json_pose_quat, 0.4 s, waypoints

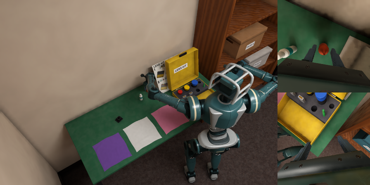R 445 -194 176, 12 42 -90, 96 -27 0, 90. L 574 482 56, 20 14 -97, 56 -83 -1, 48. Base. Camera -903 611 1764, 64 -2 -77, -11 -99 -7
{"right": {"position": [0.445, -0.194, 0.176], "rotation": [0.133, -0.777, -0.588, -0.180], "gripper": 0.090}, "left": {"position": [0.574, 0.482, 0.056], "rotation": [0.038, -0.949, -0.290, -0.115], "gripper": 0.048}, "base": [0.000, 0.000, 0.000]}

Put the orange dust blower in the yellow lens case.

{"left": {"position": [0.575, 0.482, 0.041], "rotation": [0.040, -0.949, -0.292, -0.115]}}
